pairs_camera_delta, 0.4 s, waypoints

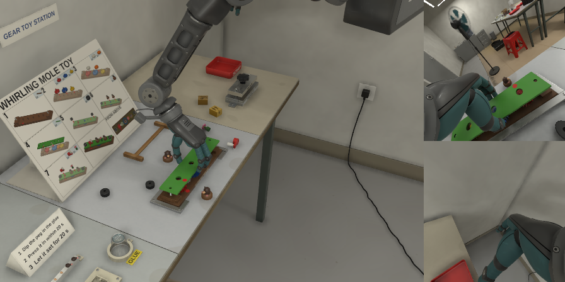R 88 -503 1797, -21 91 36, -14 -39 91, 72, tips 15 -12 123, 16 105 124, 6 44 75, -10 40 66. L -60 61 1287, 1 81 59, -89 -26 37, 49, tips 15 -14 124, 23 -78 126, 6 -78 125, -10 -43 55. Base. Camera 862, 1 -80 -59

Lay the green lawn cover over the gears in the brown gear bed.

R: position x=+0 y=+0 z=+0 grip=-1 thumb thumb_x=+0 thumb_y=+0 thumb_z=+0 index index_x=+0 index_y=+0 index_z=+0 middle middle_x=+0 middle_y=+0 middle_z=+0 ring ring_x=+0 ring_y=+0 ring_z=+0 | L: position x=+1 y=+9 z=+6 rotation rx=-0.1 ry=+0.2 rz=+0.0 grip=-15 thumb thumb_x=+1 thumb_y=-18 thumb_z=-3 index index_x=-1 index_y=+9 index_z=-1 middle middle_x=+0 middle_y=+9 middle_z=-2 ring ring_x=+0 ring_y=+0 ring_z=+0 | base forward=+0 left=+0 turn_left=+0.0
